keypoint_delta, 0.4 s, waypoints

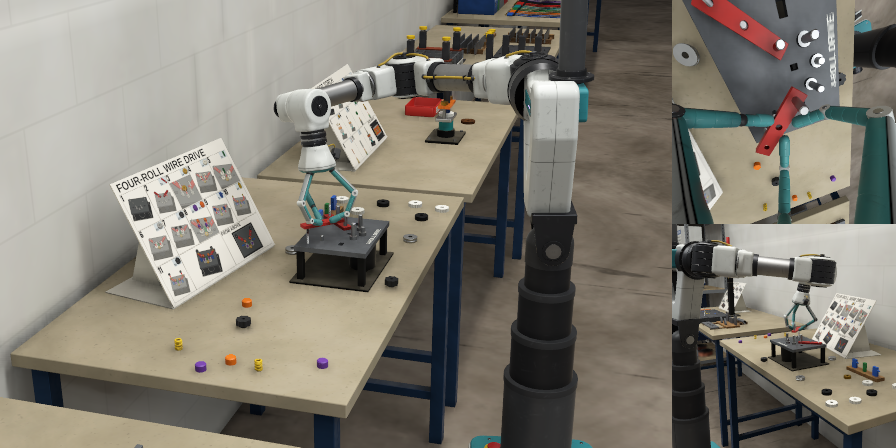R -29 813 2126, 12 98 -17, 45 -20 -87, 26, tips 0 -21 167, 15 10 167, -16 10 167. Base. Camera 927, 0 35 94, 100 1 0

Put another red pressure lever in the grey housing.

R500504499507498490494504516t500503499i499498499m501498499 B500500500
